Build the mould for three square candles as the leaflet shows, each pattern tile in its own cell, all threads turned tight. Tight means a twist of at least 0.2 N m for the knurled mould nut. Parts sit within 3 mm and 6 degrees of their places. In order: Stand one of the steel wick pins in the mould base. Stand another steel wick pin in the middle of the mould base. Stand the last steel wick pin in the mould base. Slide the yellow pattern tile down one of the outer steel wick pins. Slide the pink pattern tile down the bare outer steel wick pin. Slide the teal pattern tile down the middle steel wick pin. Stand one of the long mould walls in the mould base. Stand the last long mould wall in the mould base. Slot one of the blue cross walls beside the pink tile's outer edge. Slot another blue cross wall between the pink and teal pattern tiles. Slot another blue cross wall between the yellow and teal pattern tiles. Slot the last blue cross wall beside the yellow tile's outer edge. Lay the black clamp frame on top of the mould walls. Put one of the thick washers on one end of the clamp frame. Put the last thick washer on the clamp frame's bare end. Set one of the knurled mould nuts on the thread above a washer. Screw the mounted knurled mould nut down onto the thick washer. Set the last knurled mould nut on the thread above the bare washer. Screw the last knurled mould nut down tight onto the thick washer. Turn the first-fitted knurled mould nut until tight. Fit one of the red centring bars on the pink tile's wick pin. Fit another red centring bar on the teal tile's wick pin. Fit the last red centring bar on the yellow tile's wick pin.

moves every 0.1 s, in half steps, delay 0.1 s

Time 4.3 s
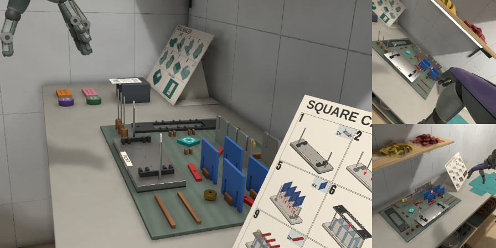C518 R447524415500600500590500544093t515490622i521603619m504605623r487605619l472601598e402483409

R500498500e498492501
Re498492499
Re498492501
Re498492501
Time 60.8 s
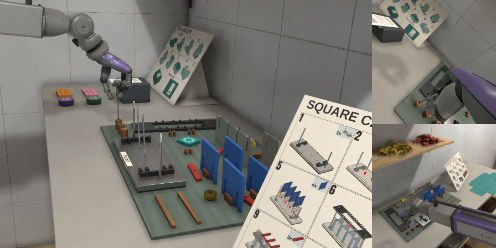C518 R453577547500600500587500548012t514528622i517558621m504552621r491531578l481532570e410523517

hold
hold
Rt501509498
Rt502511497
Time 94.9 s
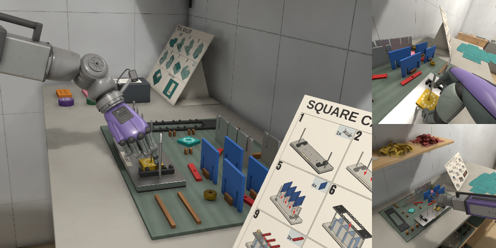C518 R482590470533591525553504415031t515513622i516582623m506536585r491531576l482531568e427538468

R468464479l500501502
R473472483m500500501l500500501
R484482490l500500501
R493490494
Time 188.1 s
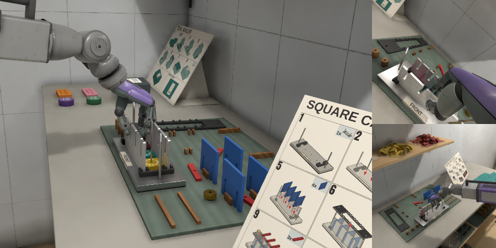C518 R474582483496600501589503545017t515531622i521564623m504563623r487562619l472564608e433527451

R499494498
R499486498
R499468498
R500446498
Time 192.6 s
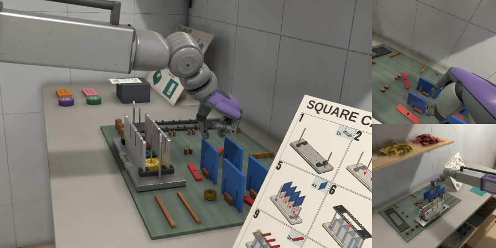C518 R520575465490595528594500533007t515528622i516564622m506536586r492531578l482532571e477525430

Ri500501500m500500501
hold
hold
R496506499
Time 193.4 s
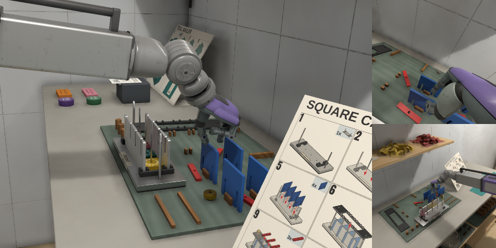C518 R520581465491596528594500533006t515530622i516565623m506536587r492532578l482532571e476530430

R498528500
R498520500
R498510500
R499502498
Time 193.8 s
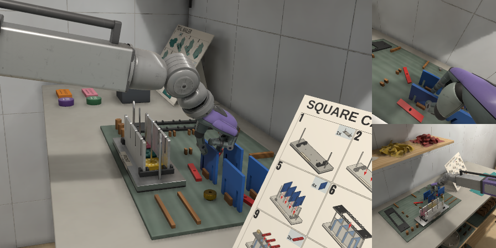C518 R520585466491596528594499533006t515530622i516565623m506536587r492532578l482532571e476534430

hold
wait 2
Rt500504500i500497500
Rt500506499i501495499
hold
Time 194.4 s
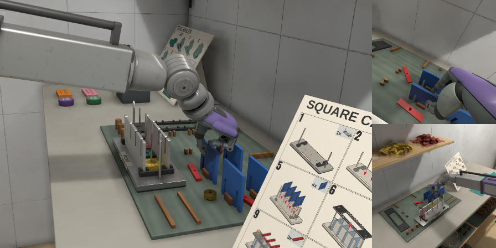C518 R520586465491596528594499533000t515534622i516561622m506536587r492532578l482532571e476534430

Rt500505500i501497500
Ri499503500
Rt500503501
Rt500504500i499500500
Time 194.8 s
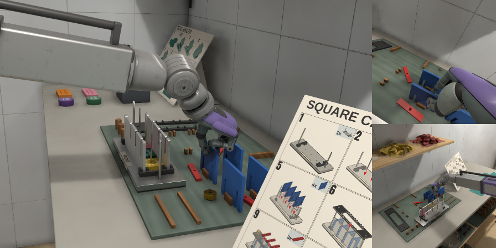C518 R520586465491596528594499533000t515537622i516562622m506536587r492532578l482532571e476534430

Rt500505500i501496499
Rt500506499
Ri500497499
Rt500502499i499508501
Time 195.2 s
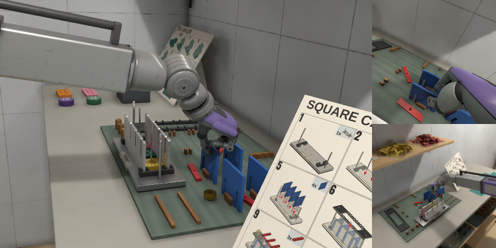C518 R520586465491596528594499533000t516540623i516559621m506537588r492532578l482532571e476534430

Rt500509496i500499500m500499498r500499498l501500499
Rt501517492i501490498m500498496r500499496l501499497
Rt502521490i503482495m500498496l502499496
Rm500498496r500499496l502499496
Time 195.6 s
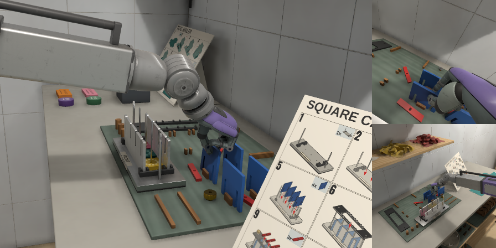C518 R520586465491596528594499533000t516544621i516560622m506537586r492531575l482531568e476534430

Rt501522490i503482494m501498496r500499496l502500496
Rm501498496r500499496l501499496
Rm501498496r500499496l501499496
Rm500498496r500499496l501499496
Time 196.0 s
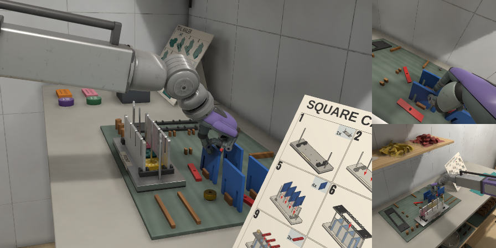C518 R520586465491596528594499533000t516544621i516560622m506537585r492530571l483530563e476534430

Rm500498496r500499496l501500497
Rm500498496r500499496l501500498
Rr500499496l501501498
R498494500
R498488500m500498496r499500496l500501499
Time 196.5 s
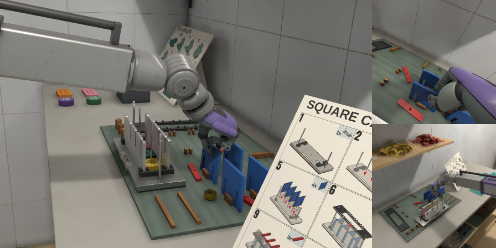C518 R520585466491596528594500533000t516545621i516560622m506537583r492528567l484530558e476534430

R498474500500502500500
R496460501
R488450505500508500500i503481494m501499496l501500500
R481448512500516500500
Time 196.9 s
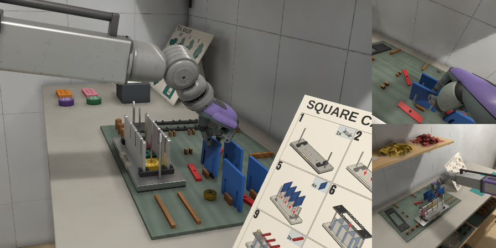C518 R518578467492596528596500529000t516545621i516561622m506537582r492528565l483531557e474528431

R470448519500526500500
R463454524500532500500t502520491m500499496r500501498
R458456528500534500500
R457456530500536500500
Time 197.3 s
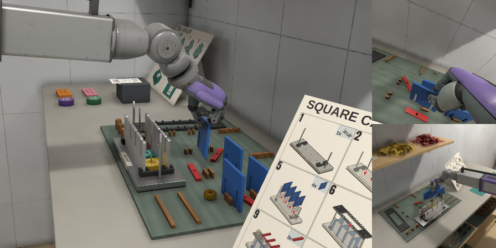C518 R511568472498596529600500508000t516545622i516560622m506537580r492529564l483530557e464520439

R457458530500536500500t502520490m501499496
R457458530500536498500
R457458530500536500500
R457456530500538500500m500499496
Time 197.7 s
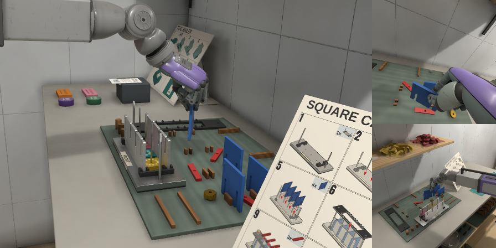C518 R504561477505596529599499486000t516545622i516560622m507537578r492529564l483530557e452513450

R457456530500538500500
R457458530500536500500
R459460531500536500500
R459464531500536500500m500499498
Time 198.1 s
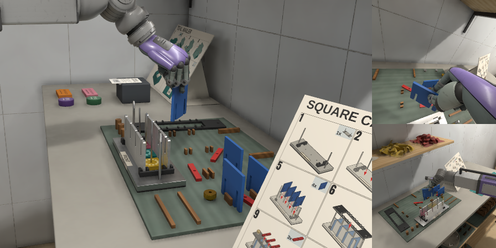C518 R496553484513595527592499460000t516545622i516560622m506536575r492529564l483530557e443507462

R457468530500536502500
R457474530500536502500
R457482530500536502500m500498498
R459490531500536500500
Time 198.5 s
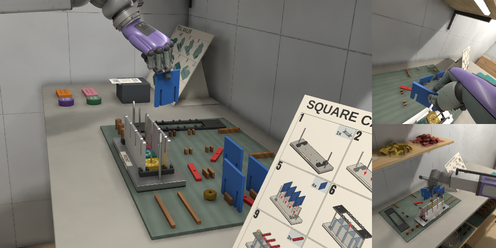C518 R487548490519595523579499438000t516545622i516560622m506535574r492529564l483530557e436502475

R459496531500536500500
R459498531500536502500t502521489m501499497
R459500531501536502500
R459500533501536502500
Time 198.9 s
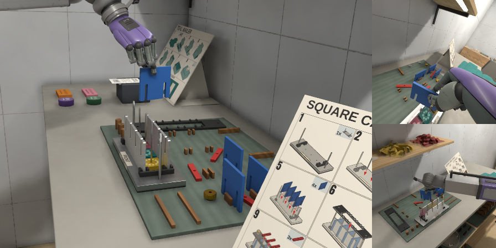C518 R479547496525595518560499420000t516545622i516560622m507534573r492529564l483530557e431502488

R459504531500536502500
R460508529500536502500
R467516525500530502500
R474522520500524502500
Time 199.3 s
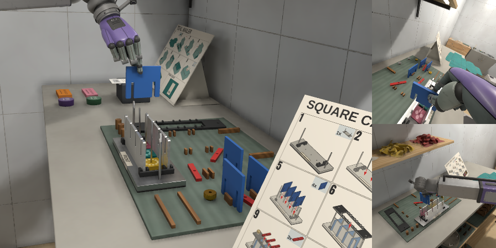C518 R472549502528595511539499408000t516545622i516560622m507534573r492529564l483530557e429503500

R482522512500514502500
R490516506
R496506499501502502500
R499500498
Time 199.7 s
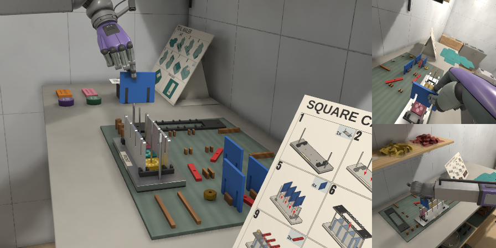C518 R469553504528596509533499406000t516545622i516560622m507534573r492529564l483530557e428506504

hold
hold
hold
R498504500500500498500
R498512501501500496500
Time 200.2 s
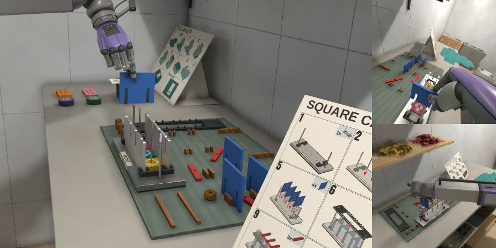C518 R469553504528595510533500406000t516545622i516560622m507534573r492529564l483530557e428506504

R497522503501500494500
R499528504
R500530502
R499528498
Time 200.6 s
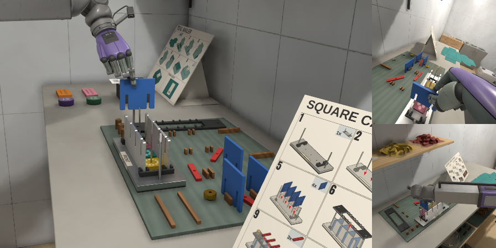C518 R469559506531595510533499406000t516545622i516560622m507534573r492529564l483530557e427512504

R499520498
R499514498
R499508498
R499504498
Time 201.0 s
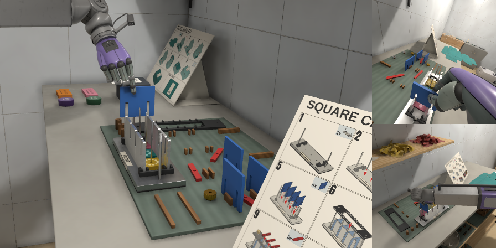C518 R469562505531595510533499406000t516545622i516560622m507534573r492529564l483530557e427515504

hold
hold
hold
R501506496
R499514496
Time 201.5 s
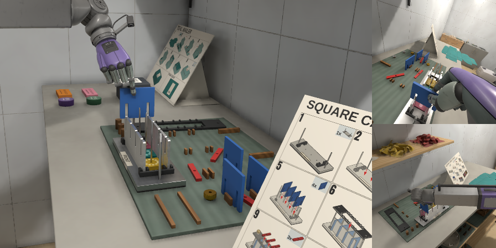C518 R469563505531595510533499406000t516545622i516560622m507534573r492529564l483530557e427516504

R499524498
R499530498
R500530498
R500524498
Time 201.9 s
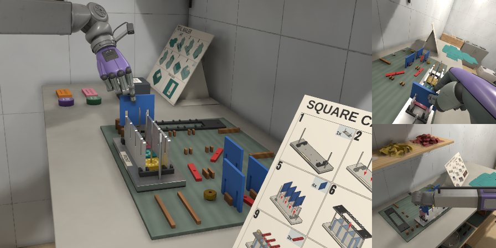C518 R469570505531595510533499406000t516545622i516560622m507534573r492529564l483530557e427521504

R499518498
R499514498
R499508498
R499504498
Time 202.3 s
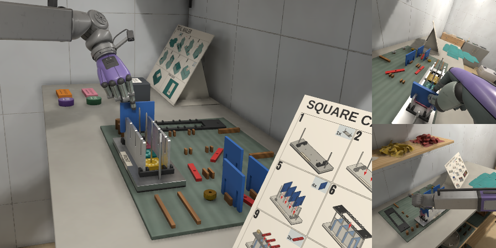C518 R469573505531595510533499406000t516545622i516560622m507534573r492529564l483530557e427524504

hold
hold
hold
R500506498
R500514498
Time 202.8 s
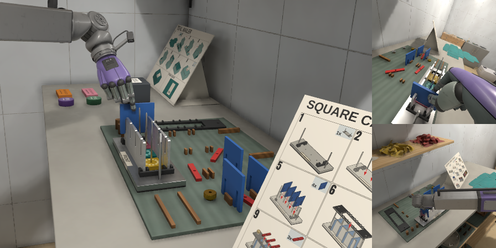C518 R469573505531595510533499406000t516545622i516560622m507534573r492529564l483530557e427524504

R500522498
R499524498
R499522498
R499516498
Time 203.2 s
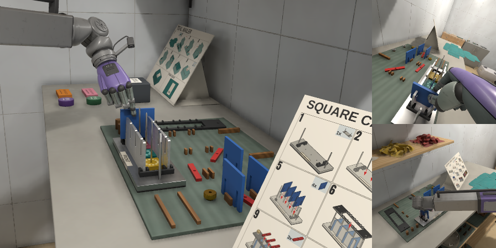C518 R469578505531595510533499406000t516545622i516560622m507534573r492529564l483530557e427529505

R499512498
R499510498
R500508498
R500506498
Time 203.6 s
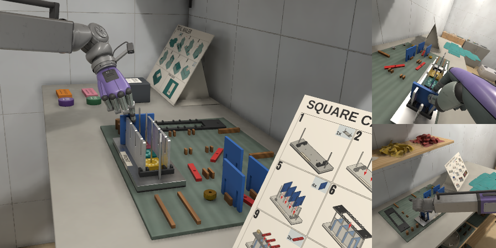C518 R469581505531595510533499406000t516545622i516560622m507534573r492529564l483530557e427531505

hold
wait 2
Rt501511495i501491498m500499499r500500499
Rt500501500i500501500m500500501r500500499l500500499
Rt500499500m500501500r499500500l499500500
